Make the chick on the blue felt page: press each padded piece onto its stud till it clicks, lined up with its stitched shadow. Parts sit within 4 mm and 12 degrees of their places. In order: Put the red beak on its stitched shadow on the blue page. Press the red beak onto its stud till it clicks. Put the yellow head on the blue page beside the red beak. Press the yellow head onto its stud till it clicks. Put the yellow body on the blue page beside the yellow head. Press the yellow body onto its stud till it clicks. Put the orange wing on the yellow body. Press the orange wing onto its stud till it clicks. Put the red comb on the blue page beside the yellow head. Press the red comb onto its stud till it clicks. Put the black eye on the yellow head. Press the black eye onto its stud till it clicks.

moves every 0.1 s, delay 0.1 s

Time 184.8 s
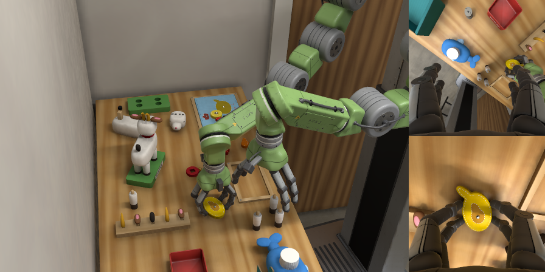C538 R508774518500600500593500537048t518468647i518532647m482535647r482468647e562699571 L537715474500600500423500564126t518574647i518426647m482426647r482574647e603679505

Rt500510496i500486496m500482495r500514496
Rt500514496i500482495m500478494r500519495
Ri500484496m500479495
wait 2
R501491501
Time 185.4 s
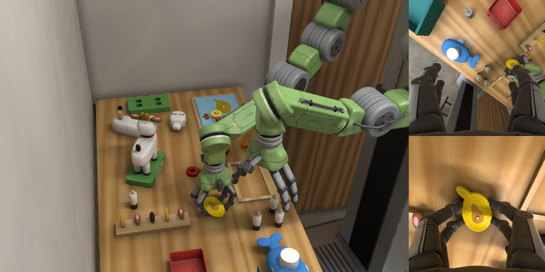C538 R508774518500600500593500537045t518468646i518530646m482533646r482468646e562699571 L537715474500600500423500564126t518574647i518426647m482426647r482574647e603679505

R501483505
R502476521500502500500
R504473541500503500500
R505474556500504500500
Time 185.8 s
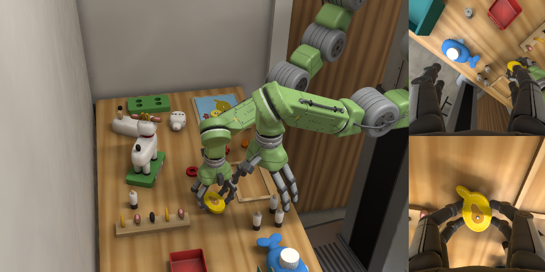C538 R508769521500600500593500536045t518468646i518530646m482534646r482468646e564700575 L537715474501600500423500564126t518574647i518426647m482426647r482574647e603679505

R506478563500504500500
R506486566501504499500
R506492566501504499500
R505497566501505499500
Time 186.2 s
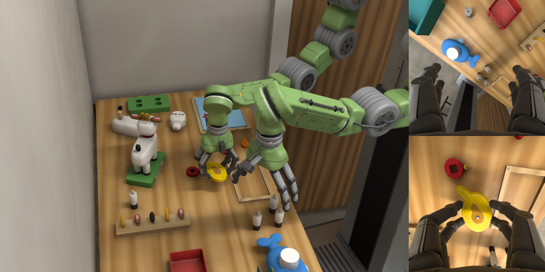C538 R510760545499600499595501531045t518468646i518530646m482534646r482468646e573706591 L537715475500600500423500564126t518574647i518426647m482426647r482574647e603679505

R505499566501505499500
R506501566501504499500
R507503566501504500500
R506503567501505500500
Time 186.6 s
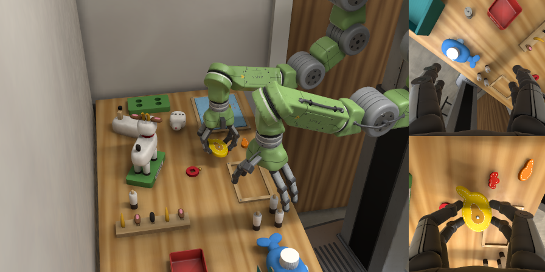C538 R512759572500600499597500525045t518468646i518530646m482534646r482468646e582708603 L537715474501600500423500564126t518574647i518426647m482426647r482574647e603679504

R506503567501505500500
R506502566501504500500
R506502566501504500500
R506503566502504499500
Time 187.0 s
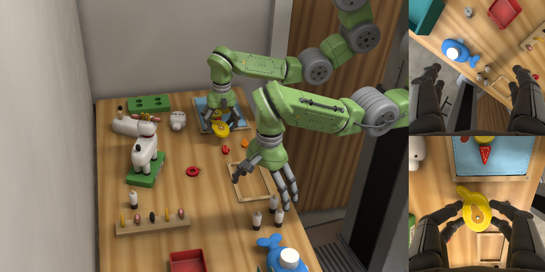C538 R514760600500600499598501518045t518468646i518530646m482534646r482468646e590709611 L537715475500600500423500564126t518574647i518426647m482426647r482574647e603679504

R506503566502504499500
R505504566501505500500
R506506564501505500500
R506508556501504500500
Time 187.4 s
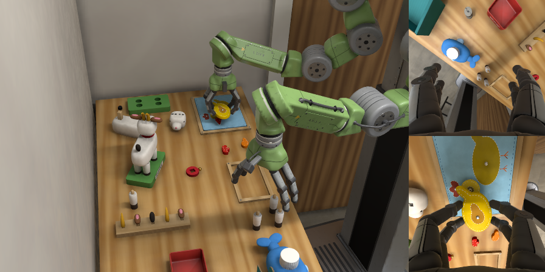C538 R516761627500600499599500512045t518468646i518530646m482534646r482468646e592709615 L537715475500600500423500564126t518574647i518426647m482426647r482574647e603679504

R505509545501503500500
R503511530
R502511516
R501507506
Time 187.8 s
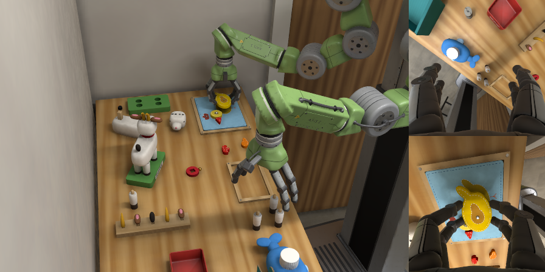C538 R518765646500600499600500507045t518468646i518530646m482534646r482468646e590710619 L537715475500600500423500564126t518574647i518426647m482426647r482574647e603679504

hold
hold
hold
hold
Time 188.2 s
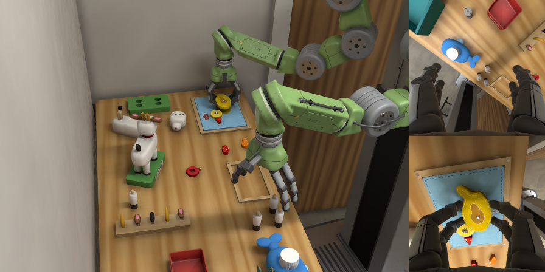C538 R518767647500600500600500508045t518468646i518530646m482534646r482468646e590710619 L537715475501600500423500564126t518574647i518426647m482426647r482574647e603679504

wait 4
R501499499
hold
hold
hold
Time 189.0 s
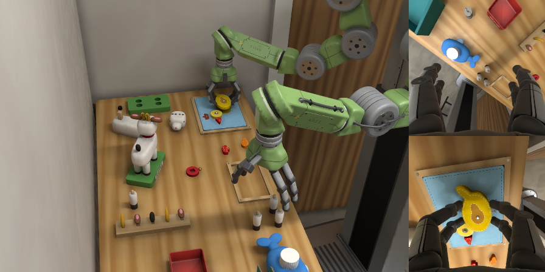C538 R518767647500600500600500508045t518468646i518530646m482534646r482468646e590710619 L537715475501600500423500564126t518574647i518426647m482426647r482574647e603679504

R502504499
R503508498
R503509498
R502507500t500509498i501489497m501485497r501514497
R501504500t500503499i500496499m500495499r500505499
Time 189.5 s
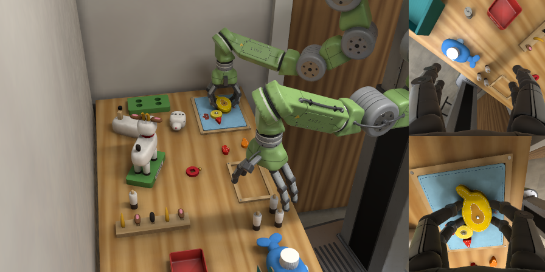C538 R519770646500600500600500508045t518468646i518530646m482534646r482468646e590711619 L537715475501600500423500564126t518574647i518426647m482426647r482574647e603679504

R501502500t500499500i500501500m500501500r500499500
Rt500499500i500501500m500501500r500499500
R501500500t500498500i500502500m500501500r500498500
Rt500498500i500502500m500502500r500498500
Rt500494500i500507500m500505500r500494500
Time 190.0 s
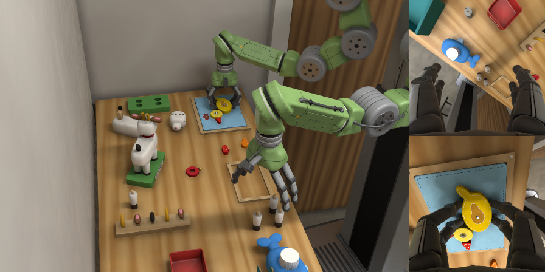C538 R519771647500600500600500508050t518466646i518532646m482536646r482466646e590712619 L537715475501600500423500564126t518574647i518426647m482426647r482574647e603679504

Rm500506500
Ri500506500m500503500
Ri500503501r500498501
R501494500
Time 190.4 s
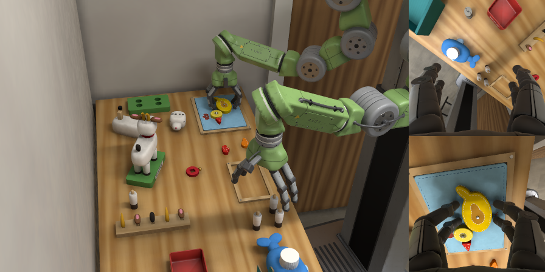C538 R519771647500600500600500508061t518461646i518538646m482541646r482461646e590712619 L537715475501600500423500564126t518574647i518426647m482426647r482574647e603679504

R501486500t500501500i500499500m500499500r500501500
R501485498t500507501i500493500m500493501r500507500
R501491497t500512501i500488500m500488501r500512500
R501497497t500512500i500488500m500488500r500512500
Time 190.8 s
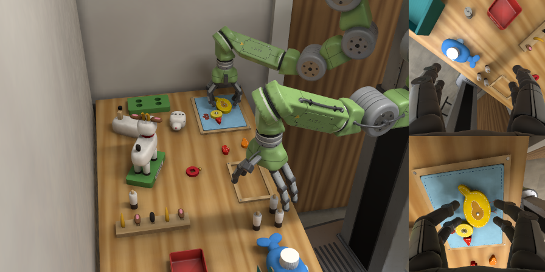C538 R519767646500600500600500508059t518463646i518538646m482539646r482462646e590711619 L537715475501600500423500564126t518574647i518426647m482426647r482574647e603679504

Rt500511500i500488500m500488500r500512500
Rt500506500i500495500m500495500r500505500
Rt500504500i500495500m500495500r500505500
Rt500504499i500495499m500495499r500505499
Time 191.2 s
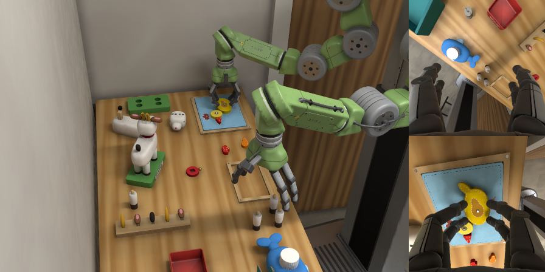C538 R519767646500600500600500508032t518477647i518525647m482525647r482475647e591710618 L537715475501600500423500564126t518574647i518426647m482426647r482574647e603679504

Rt500501500i500499500m500499500r500501500
R501500500i500499500m500498500r500501500
R501502500
R501505500
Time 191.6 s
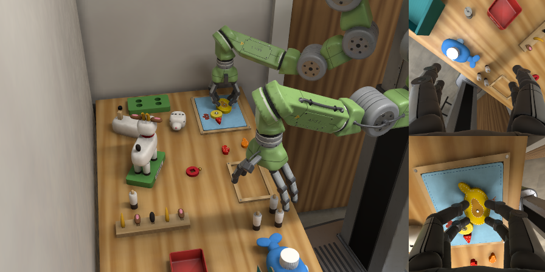C538 R519767646500600500600500508027t518479647i518522646m482523647r482478646e591710618 L537715475500600500423500564126t518574647i518426647m482426647r482574647e603679504

R501506500
R501507500
R502511499
R502514499t500499500
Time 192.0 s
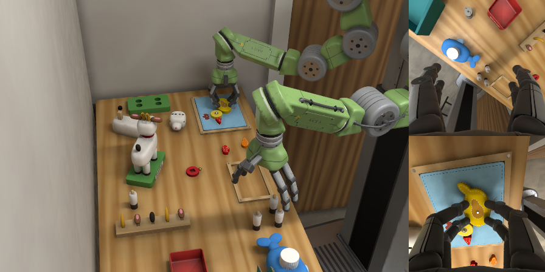C538 R519768646500600500600500508027t518479647i518522646m482522646r482479646e591711618 L537715475500600500423500564126t518574647i518426647m482426647r482574647e603679504

R503517499
R503517499r500500501
Ri500501501m500501501r500499501
Rt500503500i500496500m500497500r500504500
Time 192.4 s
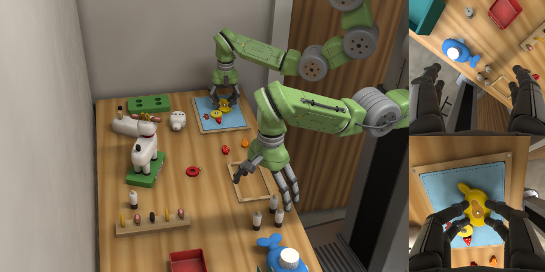C538 R519768646499600500600501508027t518479646i518522646m482522645r482478646e590711618 L538715474500600500423500564126t518574647i518426647m482426647r482574647e603679504

Rt500507498i500491498m500491498r500510498
Rt500510497i500486496m500486496r500514496
R503511500t500506498i500491498m500490498r500509497
R505502500t500498501i500503501m500503501r500497501
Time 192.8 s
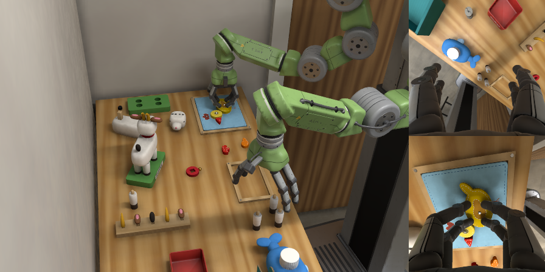C538 R517769645498600501600502508013t519484644i518513643m482513643r482488643e590712618 L537715474500600500423500564126t518574647i518426647m482426647r482574647e603679504

R506493500499500498500t500491503i500513504m500513504r500486504
R505485499t500490503i500514504m500514504r500485504
R505479486500501500500i500509502m500509502r500490502
R507479466500503500500
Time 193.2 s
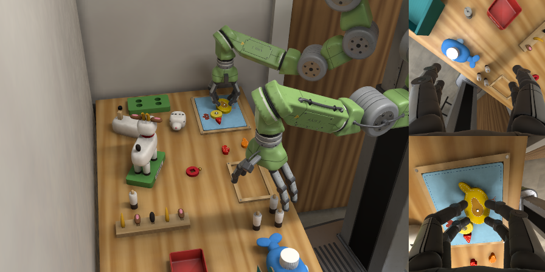C538 R519765645500600500600500508032t519475647i518524647m482523646r482477647e591711618 L537715475501600500423500564126t518574647i518426647m482426647r482574647e603679504

R508484449500505499500
R508490440500506499500
R508497436499506500500
R509501435499506500500
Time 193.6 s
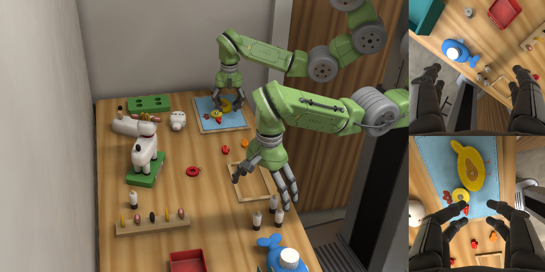C538 R522759624500600501600500501036t519474647i518526647m482526647r482474647e597710614 L537715474501600500423500564126t518574647i518426647m482426647r482574647e603679504

R514505437499506500500
R520508439499506500500
R525512448499505500500
R526513459499505500500
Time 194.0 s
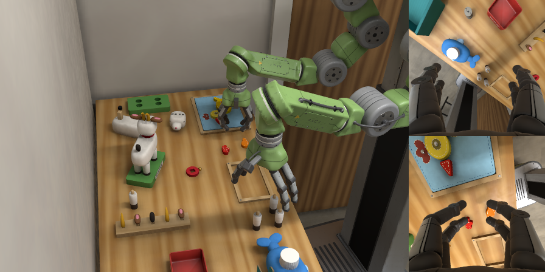C538 R528762598500600501600500492036t519474647i518526647m482526647r482474647e602712613 L537715475501600500423500564126t518574647i518426647m482426647r482574647e603679504

R521513474
R514511486498502499500
R506507494
hold
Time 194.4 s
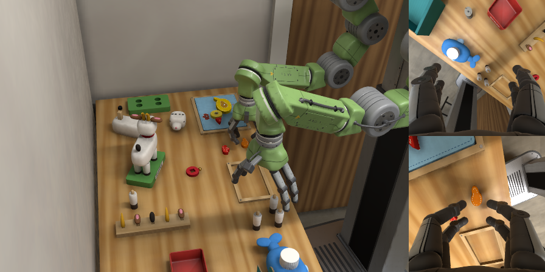C538 R535767588500600500599500488036t519474647i518526647m482526647r482474647e607715614 L537715475500600500423500564126t518574647i518426647m482426647r482574647e603679504

hold
hold
hold
R501506501500501501500
R500512502
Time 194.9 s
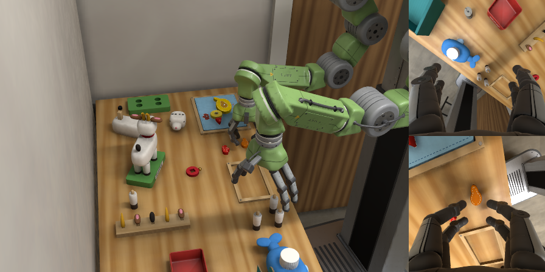C538 R535767588500600500599500488036t519474647i518526647m482526647r482474647e607715614 L537715475500600500423500564126t518574647i518426647m482426647r482574647e603679504

R499514501500501500500
R499513501t500504500i500497500m500497500r500503500
R500510501t500509500i500491500m500492500r500509500
R501506501t500512500i500488500m500488500r500512500
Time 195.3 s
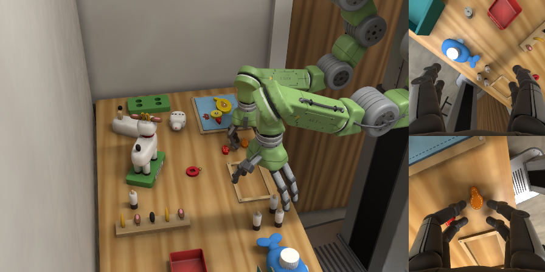C538 R535772588500600500599500487035t519475647i518525647m482525647r482474647e607717614 L537715475500600500423500564126t518574647i518426647m482426647r482574647e603679504

Rt500503499i500495499m500496499r500504499
R501501500t500507497i500490496m500491496r500509496
R501501500t500512495i500483493m500486494r500514494
Rt500514494i500481492m500484493r500516493
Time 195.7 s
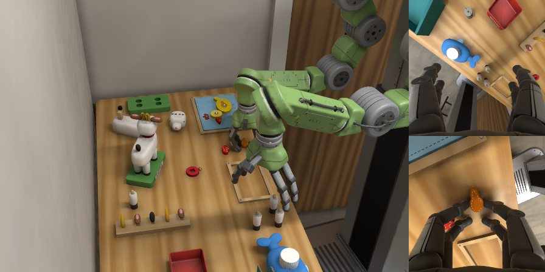C538 R535774588500600500599500487021t519481647i518519647m482516645r482484645e607717614 L537715475500600500423500564126t518574647i518426647m482426647r482574647e603679504

Rt500515494i500480492r500512495
Rm500493497r500507497
Ri500479492m500493498
Rt500514495
R501498500
R501490500
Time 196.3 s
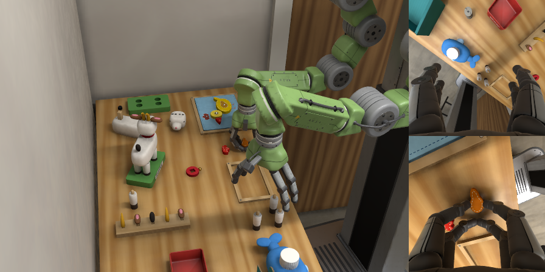C538 R535774588500600500599500487019t519483646i518518646m482506642r482494642e607717614 L537715475500600500423500564126t518574647i518426647m482426647r482574647e603679504

R499482503
R488476514500497500500
R477474528500494500500
R474476541500492500500
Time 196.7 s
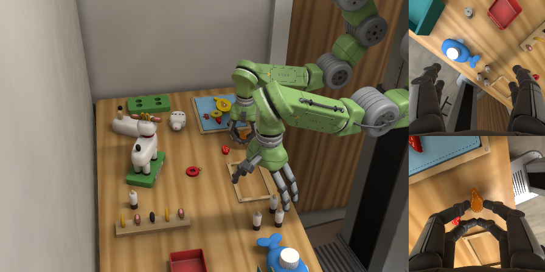C538 R532767592500600500599500489019t519483646i518518646m482506642r482494642e606716614 L537715475500600500423500564126t518574647i518426647m482426647r482574647e603679504

R478482551501491500500
R485489556501490500500
R491495559501490500500
R495500560501491500500
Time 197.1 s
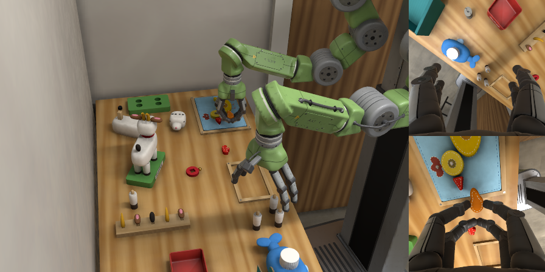C538 R523760613500600499600500503019t519483646i518518646m482506642r482494642e599711613 L537715475500600500423500564126t518574647i518426647m482426647r482574647e603679504

R497503557501491500500
R496506550501492501500
R496508541501493501500
R496507526501496500500
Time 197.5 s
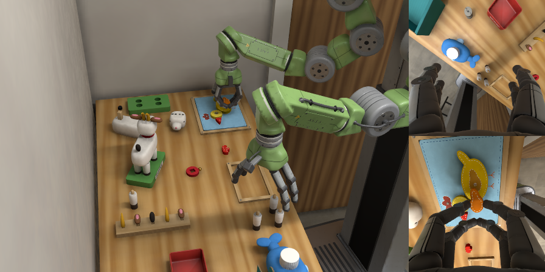C538 R521762635500600499599500515019t519483646i518518646m482506642r482494642e595710615 L537715475500600500423500564126t518574647i518426647m482426647r482574647e603679504

R498506513501498500500
R500503505
hold
hold
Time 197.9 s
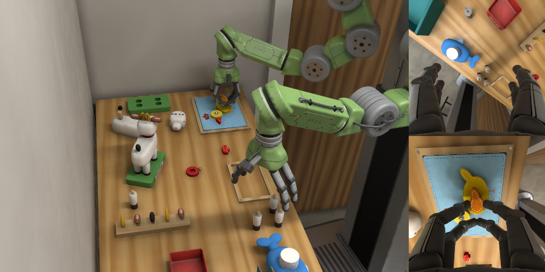C538 R520764641500600500598500518019t519483646i518518646m482506642r482494642e593711617 L537715475501600500423500564126t518574647i518426647m482426647r482574647e603679504

hold
hold
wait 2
R500505500
R500509500500501500500
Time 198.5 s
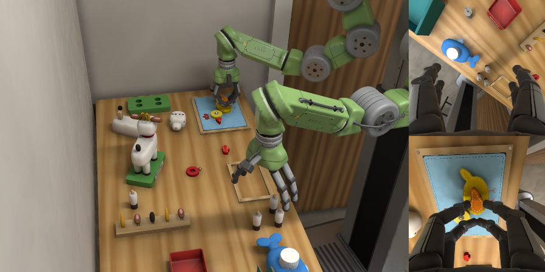C538 R520764640500600500598500517019t519483646i518518646m482506642r482494642e593711617 L537715475501600500423500564126t518574647i518426647m482426647r482574647e603679504

R500510499
R501507499t500511496i500485495m500495498r500506498
R501505500t500504498i500495498m500498499r500502499
Rt500499500i500501500m500501500r500499500
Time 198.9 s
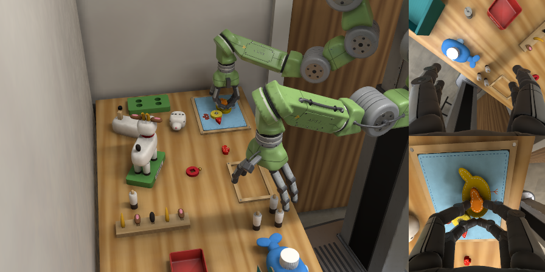C538 R520768640500600500599500517019t519483646i518518646m482506642r482494642e593712617 L537715475501600500423500564126t518574647i518426647m482426647r482574647e603679504

R501501500t500498500m500501500r500499500
Rt500498500i500501500m500502500r500498500
Rt500498500i500502500m500502500r500498500
Rt500495500i500506500m500508501r500492501
